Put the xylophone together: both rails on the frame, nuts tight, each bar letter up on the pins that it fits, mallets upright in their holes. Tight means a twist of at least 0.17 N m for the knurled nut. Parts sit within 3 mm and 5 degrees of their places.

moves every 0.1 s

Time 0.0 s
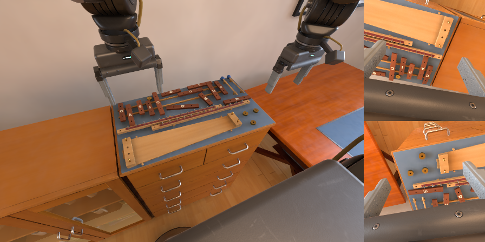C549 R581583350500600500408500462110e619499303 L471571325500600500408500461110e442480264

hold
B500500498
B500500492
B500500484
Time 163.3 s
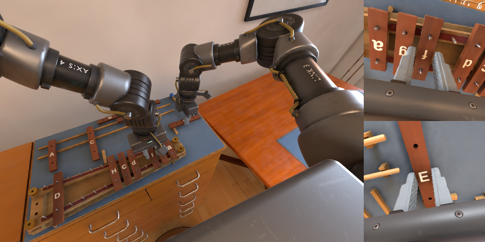C549 R503642364494600497545500411023e561548351 L473632316500600500411500455028e431522295

R500492500 L499492499
R499484499 L497483498
R493471494e499480498 L485473495500497500500
R485461487500497500500e493474497 L471469489500493500500
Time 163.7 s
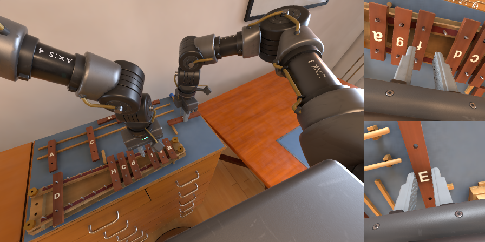C549 R501633362493600497545501411023e561544350 L468625315499600500412500452028e427517292

R473466477501486500500e479474496 L453477482500487500500
R462479469502475500500 L439490478500482500500
R455491463502470499500 L432499476499480499500
R451497461501471499500 L432500477499480499500
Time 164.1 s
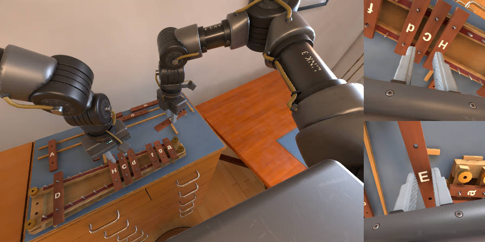C549 R486626350495600498572502431023e550535349 L445620306500600500427500432028e406511284

R450500458501471499500 L434500476500480500500
R451500457501471500500 L435499476500481501500e437509465
R451499457502472500500 L435499475500481501500e434519460
R450499458502472500500 L434500475499481500500e438520454
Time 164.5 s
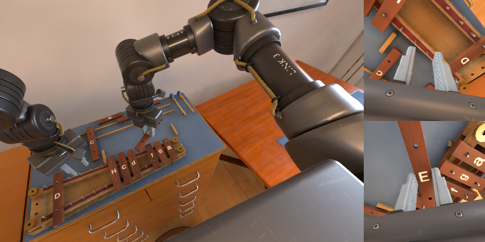C549 R465626332497600498594502465023e527534344 L418620296500600500448500415028e379515269

R450500459502472499500 L434501476499481500500e444520449
R452500459502472499500 L435500477500481501500e450524447
R457500463501475499500 L439500478500482501500e456524446
R464500469501479499500 L445499480500485501500
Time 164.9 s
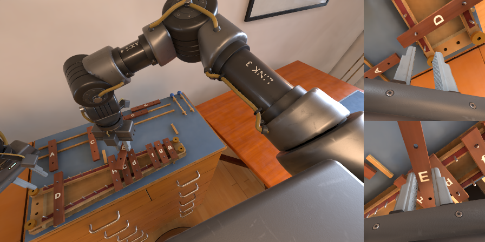C549 R447626317500600499600500502023e505533332 L392620287501600500472500404028e359524248

R477503480501486500500 L460499485500489501500
R489506490501493500500 L476499492500493501500
R498506498 L490499498499496501500
hold
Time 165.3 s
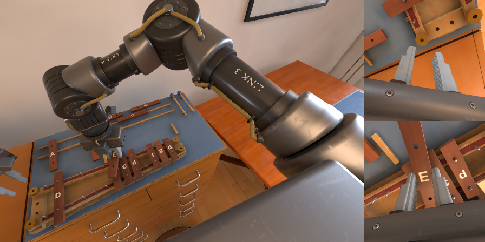C549 R442628313500600501599500512023e497534326 L383620284500600500481500402028e353526237

R501500501 L501500501
hold
hold
hold
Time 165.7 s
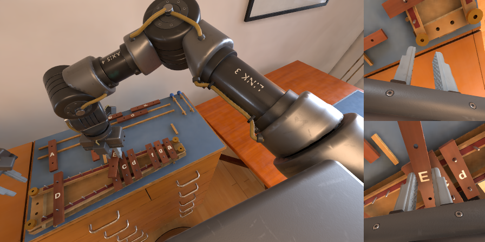C549 R442628313500600500599500512023e497534326 L383620284500600499481499402028e353526238

L500500500 B500500501
B500500509
B500500525
L499500498 B500500542
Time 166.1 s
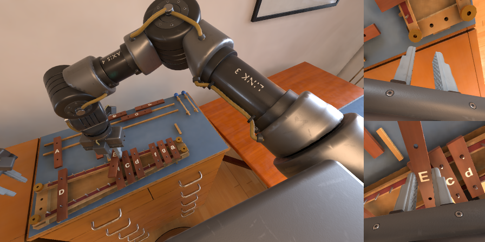C549 R442628312499600500599500512023e498534325 L382620283499600499481499402028e352526239

B500500555
R497500497 B500500563
L499499498 B500500566
B500500563
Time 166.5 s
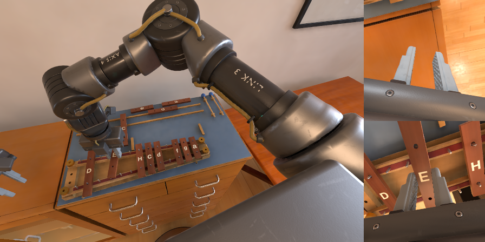C549 R442628313500600500599500512023e500534326 L382620283500600499481499402028e354526241

L502499500 B500500555
B500500543
L502500501 B500500527
R501499501
